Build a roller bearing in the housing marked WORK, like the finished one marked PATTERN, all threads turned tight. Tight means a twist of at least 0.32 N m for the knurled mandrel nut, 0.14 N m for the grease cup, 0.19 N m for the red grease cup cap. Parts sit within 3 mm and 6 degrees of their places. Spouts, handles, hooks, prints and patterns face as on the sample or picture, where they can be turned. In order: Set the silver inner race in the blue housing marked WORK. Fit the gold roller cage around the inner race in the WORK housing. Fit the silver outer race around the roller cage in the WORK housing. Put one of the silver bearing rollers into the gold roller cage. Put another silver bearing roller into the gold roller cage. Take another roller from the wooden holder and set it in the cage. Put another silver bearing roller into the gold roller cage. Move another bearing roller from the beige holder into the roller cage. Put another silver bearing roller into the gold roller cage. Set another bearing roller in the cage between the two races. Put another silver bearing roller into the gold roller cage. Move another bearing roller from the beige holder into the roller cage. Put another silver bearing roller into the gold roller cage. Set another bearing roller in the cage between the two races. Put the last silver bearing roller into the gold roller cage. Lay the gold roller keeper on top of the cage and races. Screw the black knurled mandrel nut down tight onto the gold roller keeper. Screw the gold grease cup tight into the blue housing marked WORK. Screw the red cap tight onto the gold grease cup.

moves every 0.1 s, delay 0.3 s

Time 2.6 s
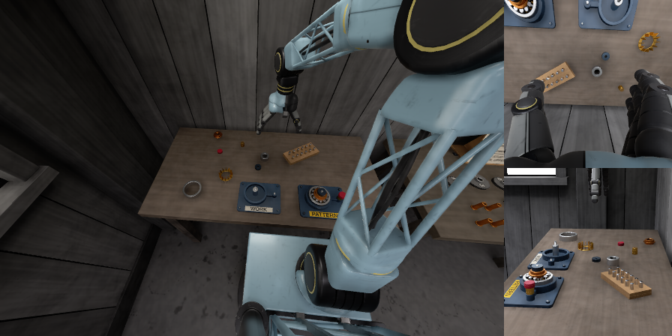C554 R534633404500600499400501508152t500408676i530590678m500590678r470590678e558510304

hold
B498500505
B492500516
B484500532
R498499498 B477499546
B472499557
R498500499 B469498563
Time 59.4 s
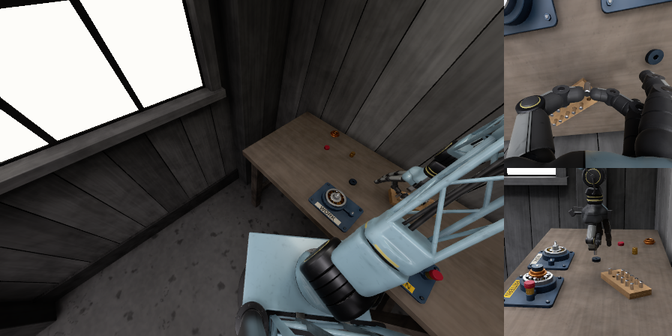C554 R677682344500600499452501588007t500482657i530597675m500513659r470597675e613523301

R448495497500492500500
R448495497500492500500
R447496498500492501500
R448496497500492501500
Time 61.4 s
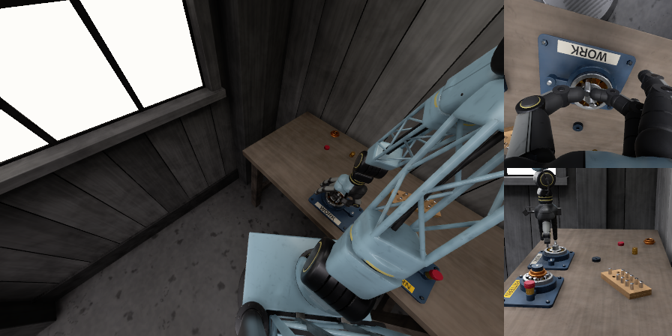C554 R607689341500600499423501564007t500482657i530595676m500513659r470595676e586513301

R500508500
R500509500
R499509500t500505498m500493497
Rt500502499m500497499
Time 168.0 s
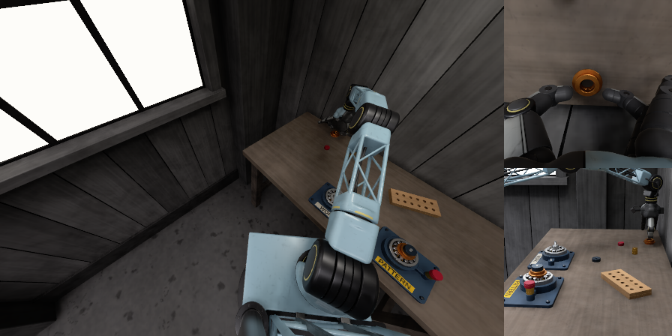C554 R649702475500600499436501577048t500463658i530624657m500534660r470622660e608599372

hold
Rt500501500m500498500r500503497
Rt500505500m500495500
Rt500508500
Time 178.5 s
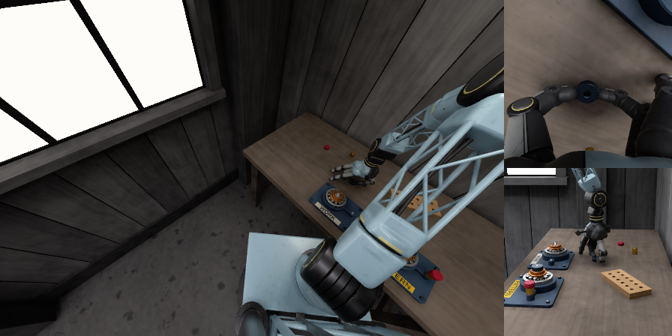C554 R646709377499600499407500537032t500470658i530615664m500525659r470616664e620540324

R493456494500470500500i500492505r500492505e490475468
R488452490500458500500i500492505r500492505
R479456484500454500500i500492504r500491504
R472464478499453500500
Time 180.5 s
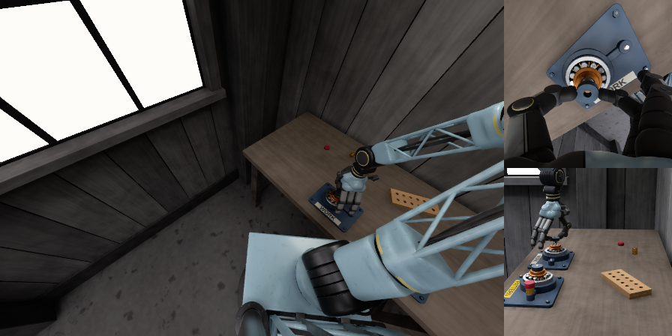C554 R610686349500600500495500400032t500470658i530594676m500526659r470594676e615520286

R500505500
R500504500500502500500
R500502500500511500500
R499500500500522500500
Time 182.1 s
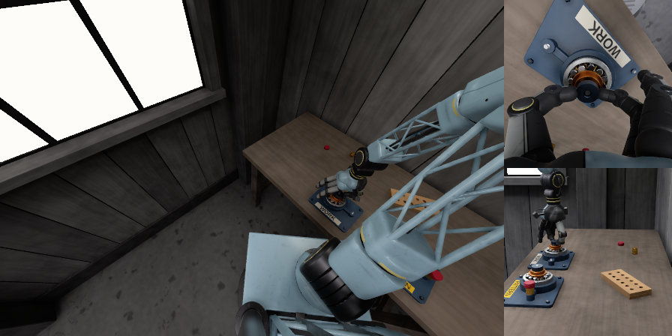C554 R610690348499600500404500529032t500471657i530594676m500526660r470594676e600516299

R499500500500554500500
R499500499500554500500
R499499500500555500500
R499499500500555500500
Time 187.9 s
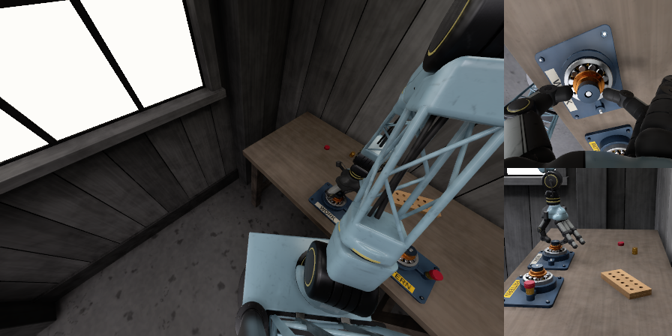C554 R610690348500600499592500539049t500463658i530625657m500535661r470622659e576516314

R500500500500444501500
R501500500500444501500
R500500500500444500500
R500500500500444500500
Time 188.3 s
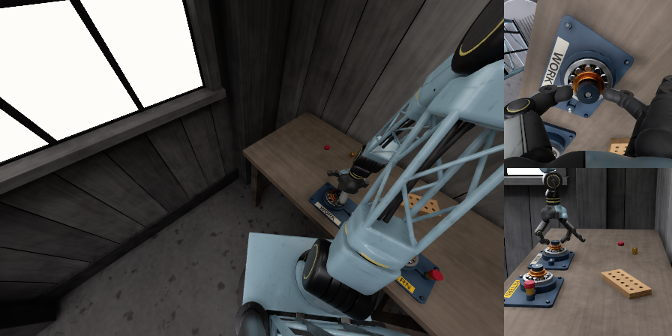C554 R610690348500600499531501595049t500463658i530625657m500535661r470622659e583515310

R500500500500445500500
R501500499500445501500
R500500500500445501500
R500500500500446500500
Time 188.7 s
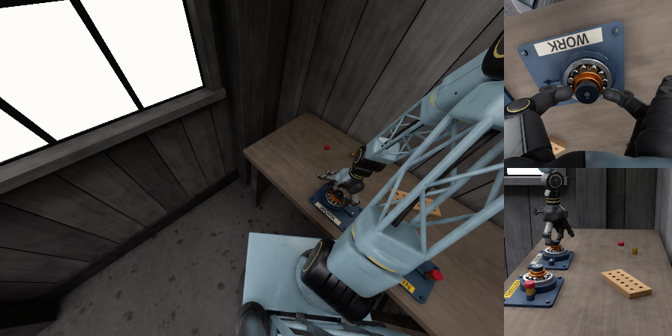C554 R610690348500600499449501586049t500463658i530625657m500535661r470622659e591515305

R500501500500447500500
R499501500500447500500
R500500500500446500500
R500500500500446500500
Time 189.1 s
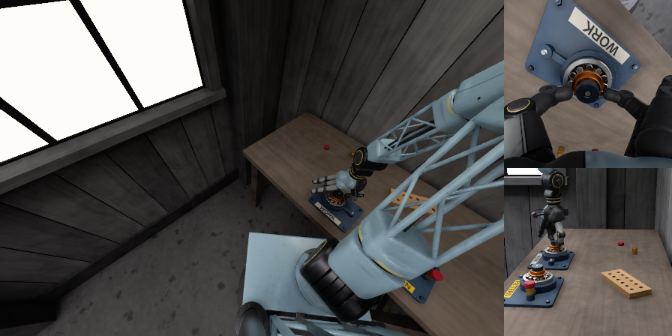C554 R610690349500600499402500520049t500463658i530625657m500535661r470622659e598516301

R500500500500447501500
R500500500500447501500
R501500500500453500500t500503499m500497499r500502498
R500501500500464500500t500505499m500495499
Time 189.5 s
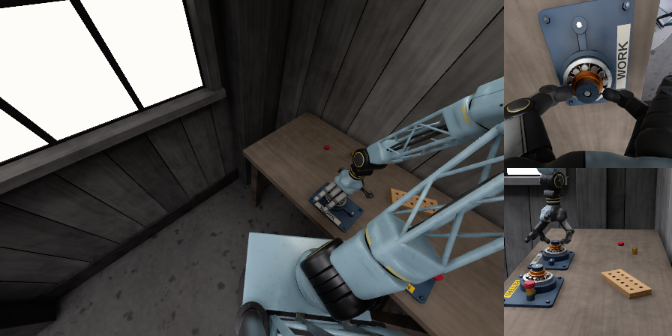C554 R610691349500600499418499442049t500463658i530625657m500535661r470622659e606518296

R500500500500477500500t500504500
R500500500m500495500r500503497
R499500500501505500500t500504500
R499500500501517500500t500506499i500499501m500494498r500502498
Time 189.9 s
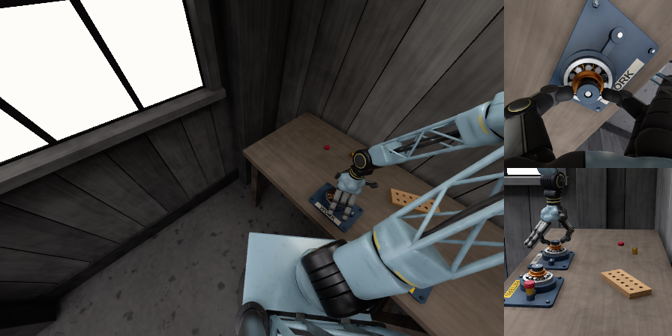C554 R610691349500600499468499405043t500466658i530625657m500532660r470622660e615521291

R500500500500530500500t500510496i500495504m500486494r500499501
R500500500500544500500t500512495i500491507m500483492r500495504
R500499500500552500500t500510496i500492507m500486494r500492506
R500499500500554500500i500492506r500492506
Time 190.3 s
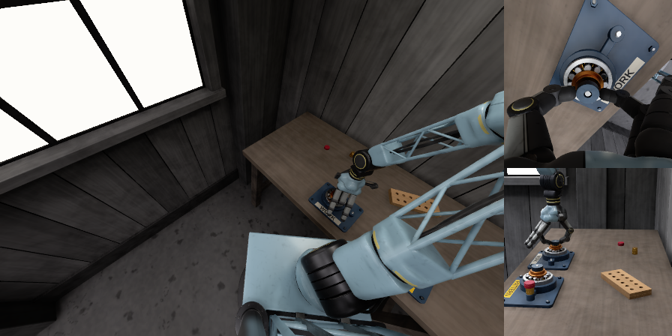C554 R610691349500600500457500410035t500469658i530624658m500528660r470621661e614521291

R500499499500554500500t500507498i500492506m500491497r500492506
R500499499500554500500t500505498i500492505m500493498r500492505
R499500499500554500500t500504499i500492505m500495499r500494504
R499500499500553500500t500503499i500493505m500497499r500498501
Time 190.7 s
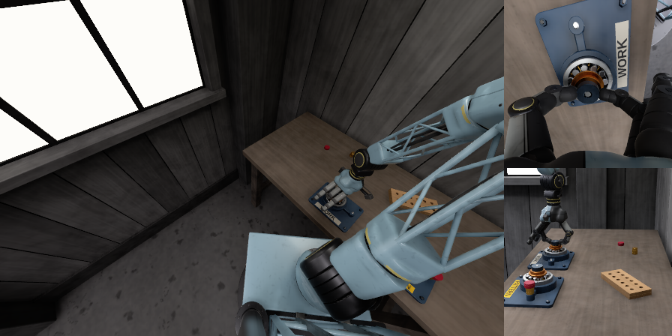C554 R610691349500600499406500465033t500471657i530614666m500527659r470613667e606518296

R499500499500553500500t500502499i500495503m500498499r500499500
R499500499500555500500t500502499i500501499m500499499r500502498
R499500500499556500500t500501499i500508495m500500499r500503498
R499500500499556500500i500508494m500499500r500506496
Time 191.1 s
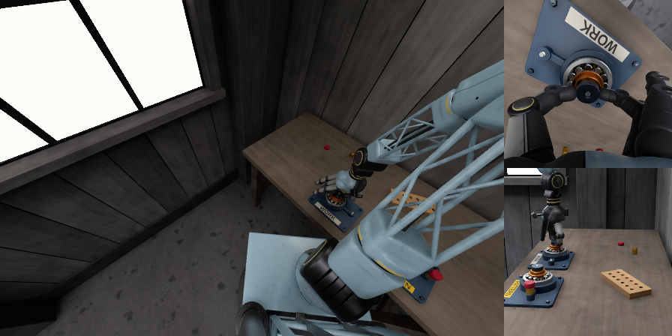C554 R610691349500600500410500544034t500470658i530606672m500527660r470606671e598516301

R499500500500556500500t500503499i500505496m500497499
R499500499500557500500t500505498i500503497m500494498r500499500
R499500500500557500500i500503498m500493497r500494504
R499500500500556500500i500503498m500493498r500492505
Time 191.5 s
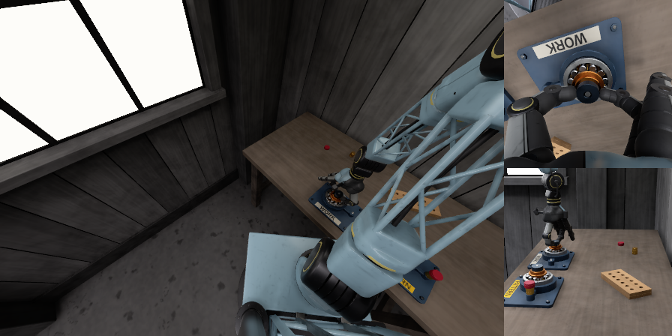C554 R610691348499600499473501596035t500469658i530611668m500528660r470610668e590516306

R499500500500556499500i500501499m500494498r500492505
R499500500499556500500t500504499m500495499r500493504
R499500500499556500500
R499500500500556500500t500503499m500496499
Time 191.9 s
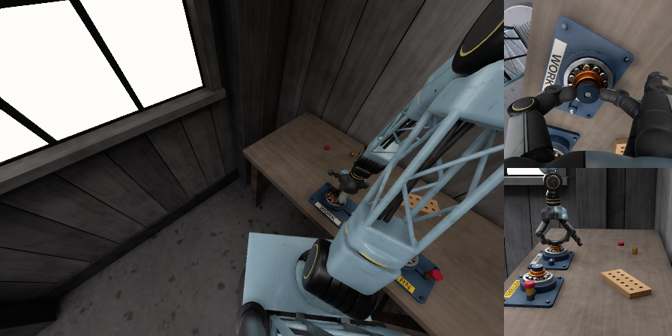C554 R610691348499600500555501583034t500470658i530609670m500528660r470605672e584515310

R499500501500556499500i500506496m500497499r500500499
R499500500500556500500t500502499i500508494m500498499r500504498
R499500500500555500500i500510493r500508495
R500500500499554500500t500501499i500510493m500498499r500510494
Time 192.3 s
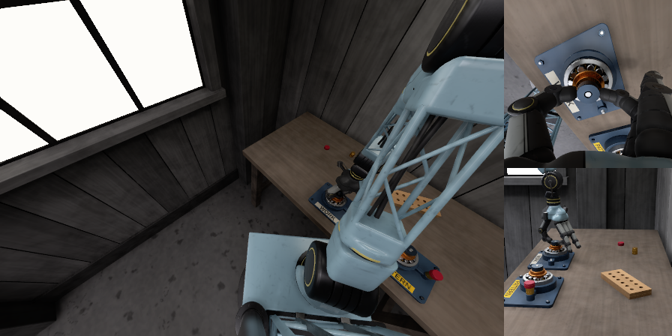C554 R610691348500600499599501513034t500470658i530604673m500528660r470599675e576516315

R500500500499554500500t500502499m500496499
R500501500500554500500i500505496r500502499
R500500500500553500500t500503499i500499500m500494498r500497502
R500500500500552500500i500497502r500493504
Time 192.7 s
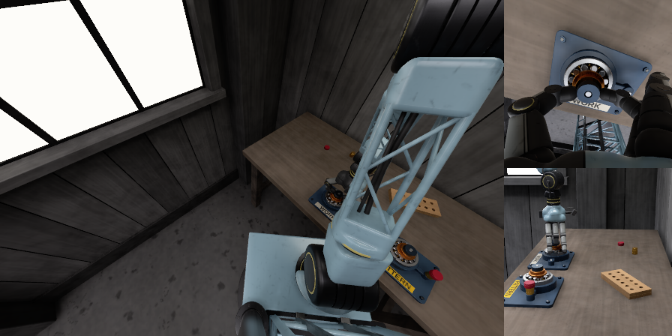C554 R610691348500600499577500436035t500470658i530612667m500529660r470607670e567517320

R500501500500551499500i500494504m500496498r500493504
R500500500500551500500i500493505m500496499r500496502
R500500500500551500500i500495503m500497499r500499500
R500500500500550500500r500502499
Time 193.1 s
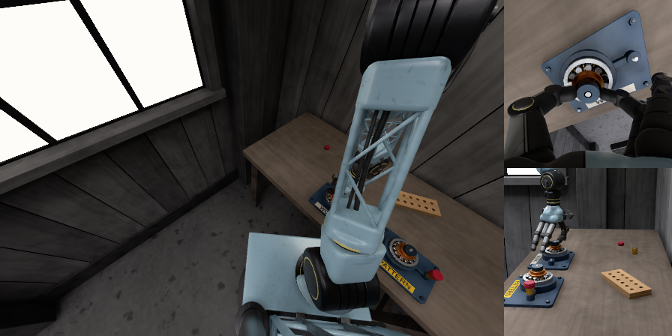C554 R610691348499600499517499401034t500470658i530613666m500528660r470606670e559520326

R499500499499547500500t500502499i500500499m500498499r500502499
R500500499499538500500t500501500m500499500r500500501
R500500500500528500500t500499500i500502499m500501500r500498501
R500500499500514500500i500501500
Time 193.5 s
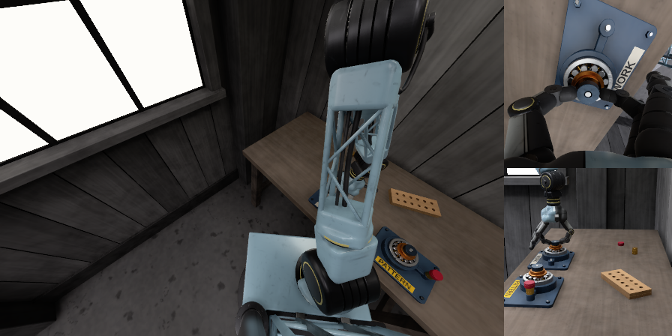C554 R610691348500600499437499423034t500470658i530607670m500528660r470603672e549524332

R500500499500504500500t500499500m500501500
Rt500499500m500502500
R500500500t500496500m500504500
Rt500493500i500506496m500505500r500509495
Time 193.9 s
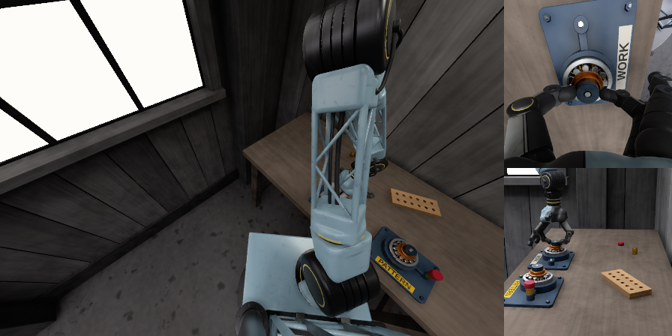C554 R610691348500600499414499449037t500469658i530609669m500529660r470602673e543528336

Ri500511492r500514491
Rt500497501i500513490r500517488
Ri500510492r500513490
Ri500507494m500501500r500509493
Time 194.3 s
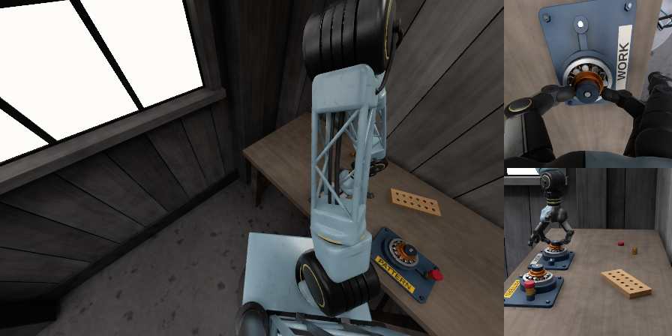C554 R610691348500600499414499449045t500465658i530611668m500533660r470606670e543528336

R500500500500498500500r500505496
R500500500500488500500r500504497
R500500500500476500500i500501499
R500500500500463500500
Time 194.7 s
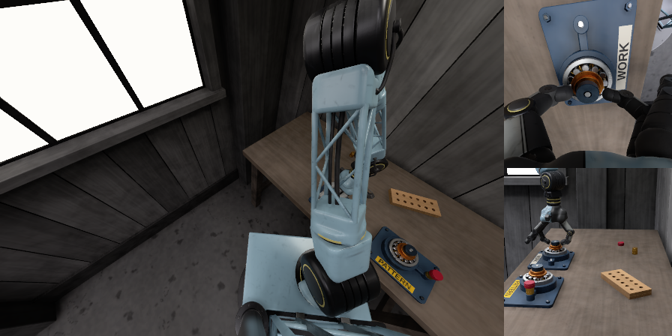C554 R610691348500600499414499448048t500463659i530623658m500534660r470622659e543528336

R500500499500455500500
R500500500500451500500
R500500500500449500500
R500499500500449500500
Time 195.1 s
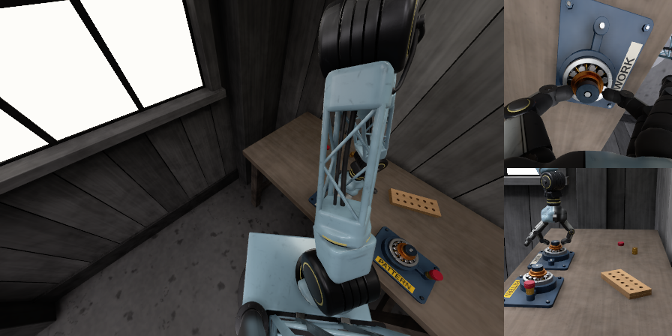C554 R610691348500600499443499418049t500463659i530624657m500535660r470625657e547526333

R500499500500449500500
R500500500500448500500
R500500500500447501500
R500500500500447501500
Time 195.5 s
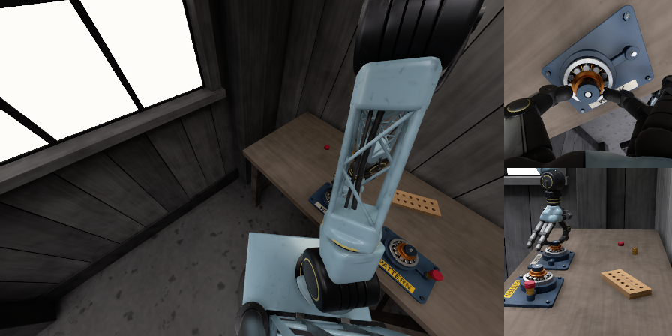C554 R610691348500600499516499401049t500463659i530624657m500535660r470625657e557521327

R500500500500447500500
R500500500500447500500
R500500500500446501500
R501499500500444501500
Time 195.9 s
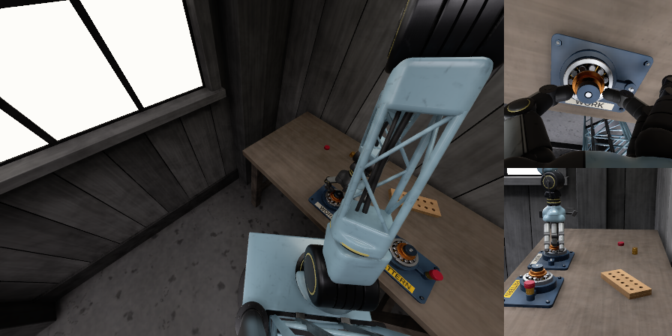C554 R610691348500600499582499443049t500463659i530624657m500535660r470625657e566518321

R500499500501444500500
R499500500500444500500
R500500499500444500500
R501500500500444501500
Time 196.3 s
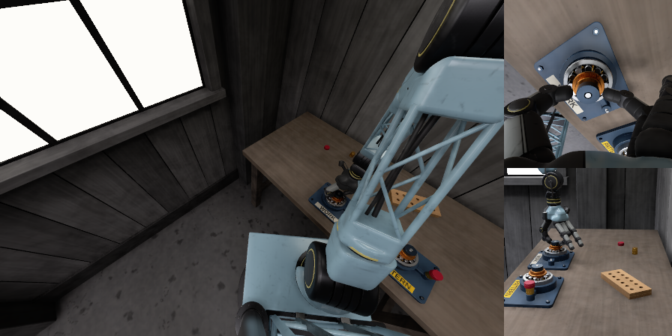C554 R610691349500600499597500523049t500463659i530624657m500535660r470625657e574516316

R500500499500444501500
R500500500500444500500
R500500500500444500500
R500500500500444500500
